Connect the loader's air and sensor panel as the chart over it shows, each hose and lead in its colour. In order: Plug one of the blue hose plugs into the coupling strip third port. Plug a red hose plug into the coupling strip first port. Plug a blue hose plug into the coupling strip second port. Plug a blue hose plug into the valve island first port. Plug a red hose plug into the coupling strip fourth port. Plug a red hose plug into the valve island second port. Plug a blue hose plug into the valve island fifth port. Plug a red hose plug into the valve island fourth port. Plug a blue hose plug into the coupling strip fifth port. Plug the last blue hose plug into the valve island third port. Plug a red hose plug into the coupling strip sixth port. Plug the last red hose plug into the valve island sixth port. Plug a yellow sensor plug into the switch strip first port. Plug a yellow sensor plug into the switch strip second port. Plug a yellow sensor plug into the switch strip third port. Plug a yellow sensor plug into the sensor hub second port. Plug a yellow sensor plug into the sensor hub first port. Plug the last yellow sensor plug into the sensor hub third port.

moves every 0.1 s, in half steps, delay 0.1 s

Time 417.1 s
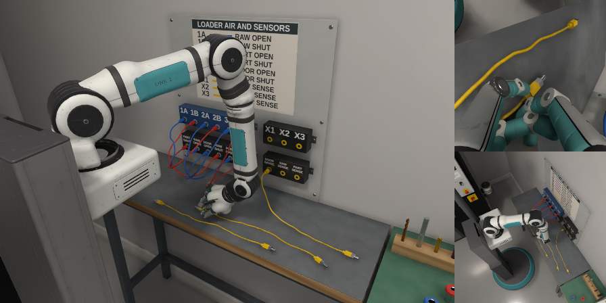C527 R472685504441568544538475589021t500486645i486504620m515522608r491512646l520507592e494542467

hold
Rt500506500
Rt500508497r505493497
Rt500513491r507489494
Rt500513491r508487492
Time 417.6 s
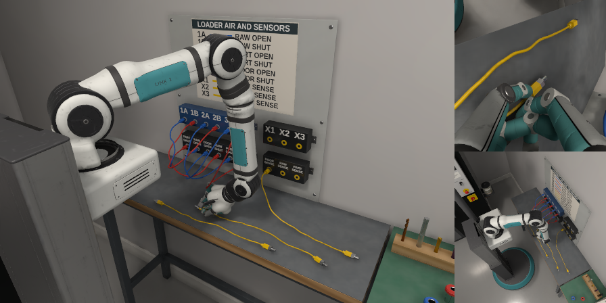C527 R472685504441568544538475589014t500493646i486504620m515522608r495510648l520507592e494542467

Rr507484490
Rt500511492r506483490
Rt500510492
hold
hold
